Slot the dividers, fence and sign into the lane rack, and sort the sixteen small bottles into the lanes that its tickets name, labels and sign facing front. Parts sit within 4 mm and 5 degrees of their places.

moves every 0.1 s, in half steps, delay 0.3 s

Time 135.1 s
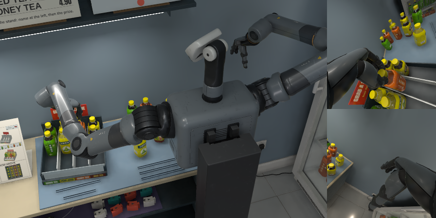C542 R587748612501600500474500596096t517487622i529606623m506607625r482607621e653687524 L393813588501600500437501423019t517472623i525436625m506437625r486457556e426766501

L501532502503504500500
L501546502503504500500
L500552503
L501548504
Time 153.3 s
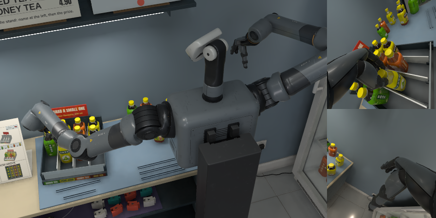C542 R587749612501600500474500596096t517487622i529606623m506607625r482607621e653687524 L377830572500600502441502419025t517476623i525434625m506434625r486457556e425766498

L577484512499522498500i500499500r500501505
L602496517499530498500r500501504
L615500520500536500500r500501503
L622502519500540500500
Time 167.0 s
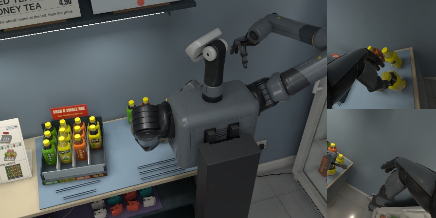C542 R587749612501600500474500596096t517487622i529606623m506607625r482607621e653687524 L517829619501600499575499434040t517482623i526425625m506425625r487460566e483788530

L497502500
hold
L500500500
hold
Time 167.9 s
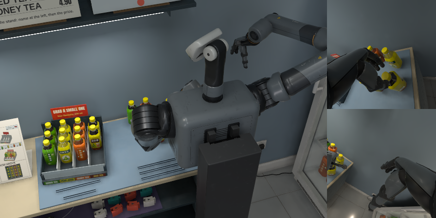C542 R587749612501600500474500596096t517487622i529606623m506607625r482607621e653687524 L517830619501600499575499434038t517480623i526426625m506426625r487460566e483788530

Lt502487496i499507498m500506497r500499498
Lt503477491i499511496m500511495r500500497
Lt503474491i499513496m500512495r500500497
L500500500t503474491i499514496m500513495r500500497
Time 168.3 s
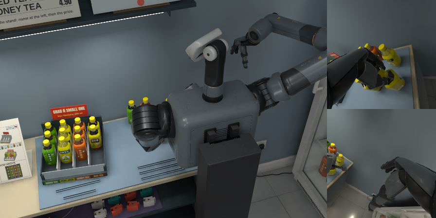C542 R587748612501600500474500596096t517487622i529606623m506607625r482607621e653687524 L517835619500600498575499434021t516473624i525436624m506435624r487460566e484788529

L499496498r500500497
L499488498r500500497
L500478500500502500500t504475491i499513496r500500497
L501454502502508499500t503477492i499512496m500511495
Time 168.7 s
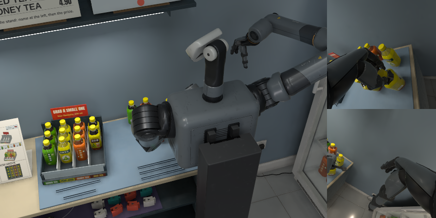C542 R587749612501600500474500596096t517487622i529606623m506607625r482607621e653687524 L517835619500600498575499434019t516472623i525437624m506436624r487460562e484788529

L500426500502516499500t503478493i499511496m500511496r500499498e476494509
L497402497500528500500t503479493m500510496r500499498e462490511
L495392497500544500500t503480494i499510497e440482516
L478392492500554500500r500499499e415474510
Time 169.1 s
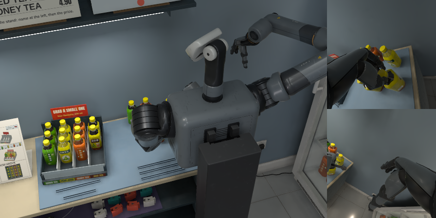C542 R587749613501600500474500596096t517487622i529606623m506607625r482607621e653687524 L517829619501600499572499431019t517472623i525437625m506436624r487460559e481788530

L452396480498560501500t502481494e404476494
L424410467498560501500e397482466
L399432459500560500500m500509497r500499499e391484440
L385456452499562498500e389482418
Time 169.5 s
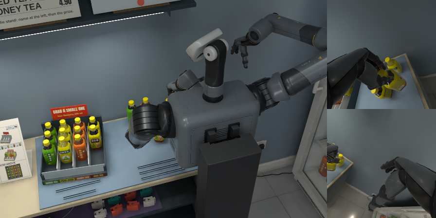C542 R588749612501600500474500596096t517487622i529606623m506607625r482607621e653687524 L515810619500600499551499414019t517472623i525437625m506436624r487458557e470785532

L381478450499562498500e395476405
L381492450500560500500t502482495i499510497m500509496
L381498450500560500500
L381500450499560498500
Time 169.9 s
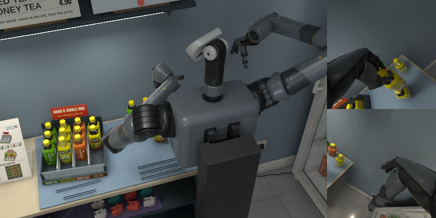C542 R587749612501600500474500596096t517487622i529606623m506607625r482607621e653687524 L496795611500600499507499400019t517472623i525437625m506436625r486457556e447781520

L380498451499560498500
L380496451500560500500e460450442
L380496451500560500500e473460460
L381496453499560498500
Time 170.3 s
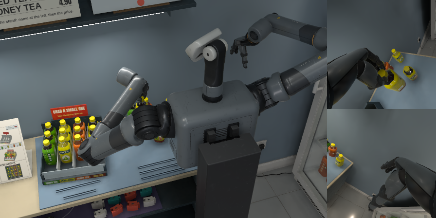C542 R587749612501600500473500596096t517487622i529606623m506607625r482607621e653687524 L470794600500600500463500407019t517472623i525437625m506436625r486457556e430772499

L381496453499560498500t501483495i499509497m500508497
L385496455499560498500
L392498457497560500500
L407498463498560501500
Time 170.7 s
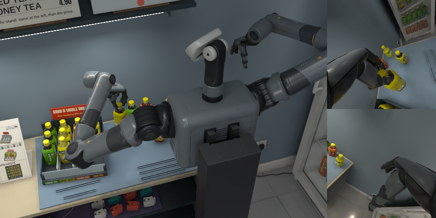C542 R587749612501600500474500596096t517487622i529606623m506607625r482607621e653687524 L442794588500600501423501437019t517472623i525437625m506436625r486457556e422761489

L425502469498560501500
L445518478497554500500e492470538
L464542485497542500500e497482531
L480560491498528501500e505504525
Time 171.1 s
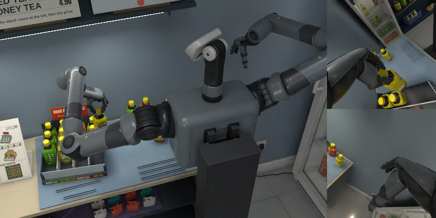C542 R587749612501600500474500596096t517487622i529606623m506607625r482607621e653687524 L422794580501600501404501471019t517472623i525437625m506436625r486457556e420757493

L491572495498514501500
L497566497
L500546497
L502522499501500502500
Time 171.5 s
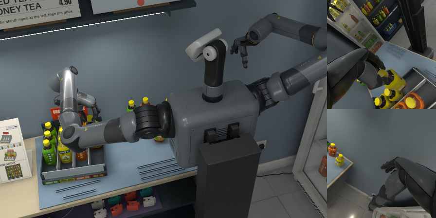C542 R587749612501600500474500596096t517487622i529606623m506607625r482607621e653687524 L414805577501600500400501505019t517472623i525437625m506436625r486457556e420756501

L503506500
hold
hold
hold
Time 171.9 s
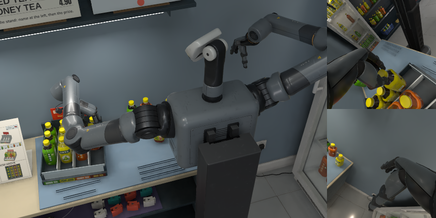C542 R587749612501600500474500596096t517487622i529606623m506607625r482607621e653687524 L413814576501600500400501505019t517472623i525437625m506436625r486457556e421758502

L499512498499502498500
L497530497500502497500
L499544498
L500552500
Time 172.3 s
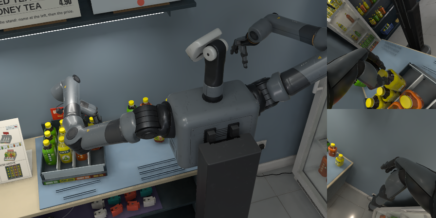C542 R587749612501600500474500596096t517487622i529606623m506607625r482607621e653687524 L413814577501600500400501505019t517472623i525437625m506436625r486457556e421758502

L501550504
L501542507
L502530506
L501522502
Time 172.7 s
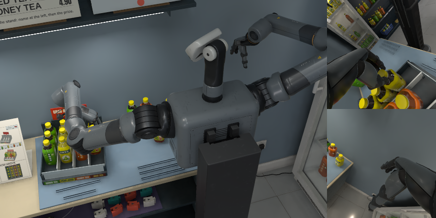C542 R587749612501600500474500596096t517487622i529606623m506607625r482607621e653687524 L413825576502600500400502506019t517472623i525437625m506436625r486457556e424762505

L500510500
hold
Lt502482494
hold
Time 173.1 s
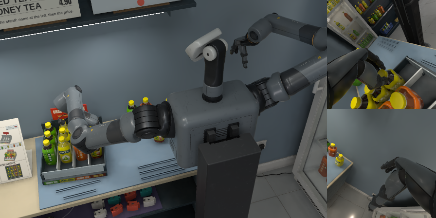C542 R587749613501600500474500596096t517487622i529606623m506607625r482607621e653687524 L413831577502600500400502506019t517472623i525437625m506436625r486457556e426764507

L500504500t502486496i500507498m500507497
Lt500495499i500502499m500502499
L500506500t500501500i500499500m500499500
L500504500t500501500i500498500m500498500
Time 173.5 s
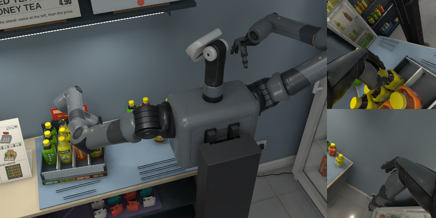C542 R587749612501600500474500596096t517487622i529606623m506607625r482607621e653687524 L413831577502600501400502506019t517472623i525437625m506436625r486457556e426764507

L500500500t500501500i500498500m500498500
L500488500t500502500i500498500m500498500
L503476500t500505500i501494500m500494500r500501502
L511462501t500508500i501491500m500491500r500501505
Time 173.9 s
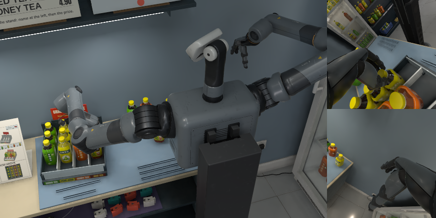C542 R587749612501600500474500596096t517487622i529606623m506607625r482607621e653687524 L413832577502600500400502506023t516474623i525435625m506435624r486457556e426764507

L525456508t500505500r500501505
L555470519r500501505
L584488529m500499500r500501505
L604500538r500501505e512516508
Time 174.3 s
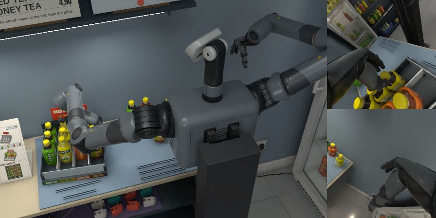C542 R587749612501600500474500596096t517487622i529606623m506607625r482607621e653687524 L414827578502600500400502506034t516479623i526429625m506429624r487458558e425763505

L614506544
L619508544500500500500
L621510543
L618512543500498500500
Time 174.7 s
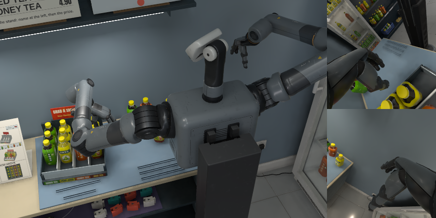C542 R587748612501600500474500596096t517487622i529606623m506607625r482607621e653687524 L430823583502600500400502506040t516482623i526425624m506425624r487459565e426765505

L618514543
L618512543
L617512541
L610510539
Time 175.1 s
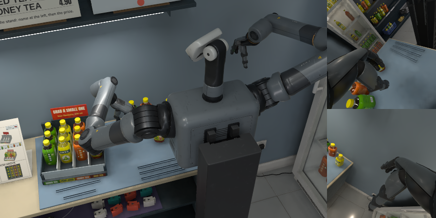C542 R587749612501600500474500596096t517487622i529606623m506607625r482607621e653687524 L456825593502600499400502506040t516482623i526425624m506425624r487460567e432771512

L600508537
L573504525501498502500
L543502514
L518502506
